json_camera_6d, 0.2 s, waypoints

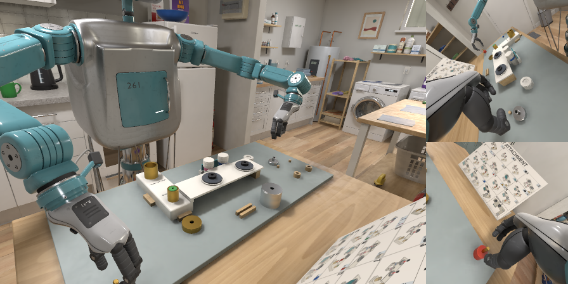R -160 208 377, -2 92 38, 87 21 -45, 43, tips 15 18 124, 24 76 126, 7 76 125. L 241 -13 872, -6 93 37, 56 -28 78, 23, tips 16 -20 107, 17 -73 107, 6 -44 74. Base. Camera 436, 5 -92 -39
{"right": {"position": [-0.160, 0.208, 0.377], "rotation": [0.495, -0.321, 0.808, 0.869, 0.205, -0.451], "gripper": 0.043, "thumb": [0.015, 0.018, 0.124], "index": [0.024, 0.076, 0.126], "middle": [0.007, 0.076, 0.125]}, "left": {"position": [0.241, -0.013, 0.872], "rotation": [-0.825, -0.256, 0.504, 0.562, -0.277, 0.779], "gripper": 0.023, "thumb": [0.016, -0.020, 0.107], "index": [0.017, -0.073, 0.107], "middle": [0.006, -0.044, 0.074]}, "base": [0.000, 0.000, 0.000]}

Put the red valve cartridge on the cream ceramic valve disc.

{"right": {"position": [-0.160, 0.217, 0.380], "rotation": [0.495, -0.321, 0.808, 0.869, 0.205, -0.451], "gripper": 0.043, "thumb": [0.015, 0.018, 0.124], "index": [0.024, 0.076, 0.126], "middle": [0.007, 0.076, 0.125]}, "left": {"position": [0.241, -0.014, 0.872], "rotation": [-0.825, -0.256, 0.504, 0.562, -0.277, 0.779], "gripper": 0.024, "thumb": [0.016, -0.020, 0.107], "index": [0.017, -0.074, 0.107], "middle": [0.006, -0.044, 0.074]}, "base": [0.000, 0.000, 0.000]}
